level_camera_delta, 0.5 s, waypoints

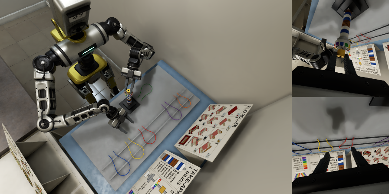R -48 885 228, 62 71 -34, 49 0 87, 64. L -53 757 414, -18 64 -75, 97 0 -24, 22. Base. Camera 984, 6 90 44, 100 -6 0

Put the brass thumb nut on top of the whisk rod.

R500501500500500500500 L500502500500500500519 B499500500
